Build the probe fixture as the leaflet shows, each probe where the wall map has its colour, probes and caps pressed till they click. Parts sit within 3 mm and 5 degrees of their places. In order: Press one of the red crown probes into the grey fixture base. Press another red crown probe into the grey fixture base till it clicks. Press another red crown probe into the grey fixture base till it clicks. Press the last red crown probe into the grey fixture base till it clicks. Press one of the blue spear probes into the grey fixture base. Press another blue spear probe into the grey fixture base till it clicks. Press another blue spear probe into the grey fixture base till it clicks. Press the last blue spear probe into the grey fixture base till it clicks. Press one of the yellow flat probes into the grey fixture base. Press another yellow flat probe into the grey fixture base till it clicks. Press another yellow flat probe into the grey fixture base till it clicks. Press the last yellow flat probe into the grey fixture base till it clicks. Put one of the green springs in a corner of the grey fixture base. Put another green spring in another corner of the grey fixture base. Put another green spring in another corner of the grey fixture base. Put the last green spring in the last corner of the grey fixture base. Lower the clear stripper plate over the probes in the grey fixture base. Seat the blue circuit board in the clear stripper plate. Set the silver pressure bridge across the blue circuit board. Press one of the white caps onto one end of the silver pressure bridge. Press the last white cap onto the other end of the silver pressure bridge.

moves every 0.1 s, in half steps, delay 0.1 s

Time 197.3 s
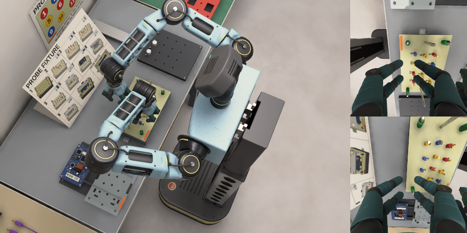C569 R451885416499600496593499463022t518481631i519519631m481519631r481481631e508808465 L481885397500600500410500543022t519519631i519481631m481481631r481519631e452805331

R491498486505508497500
R495498489504506498500
L503498501
R501500497
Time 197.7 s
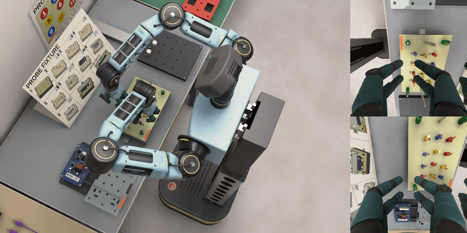C569 R449885413500600500591500458022t518481631i519519631m481519631r481481631e506809461 L481885397500600500410500543022t519519631i519481631m481481631r481519631e452805331

R502500499
hold
hold
B499503500
B498510500
